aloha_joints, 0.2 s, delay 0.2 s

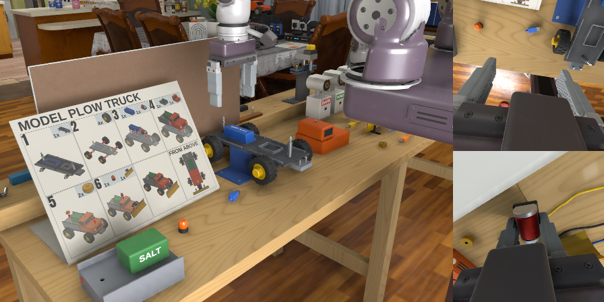R joints 37 79 5 57 1 38 -19, 478 -502 862, 2 -1 -100, -32 -95 0, 33. L joints 8 5 38 107 0 29 -8, 375 230 1071, 1 0 -100, 0 -100 0, 92. Torso joints 839. Base. Camera -259 852 1329, 66 -63 -40, -69 -72 -2
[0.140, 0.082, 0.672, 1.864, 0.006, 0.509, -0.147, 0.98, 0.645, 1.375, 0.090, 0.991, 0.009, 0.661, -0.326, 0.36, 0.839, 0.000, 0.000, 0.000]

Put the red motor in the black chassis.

[0.139, 0.082, 0.672, 1.864, 0.006, 0.509, -0.147, 0.98, 0.524, 1.006, 0.220, 1.375, 0.001, 0.527, -0.259, 0.25, 0.839, 0.000, 0.000, 0.000]
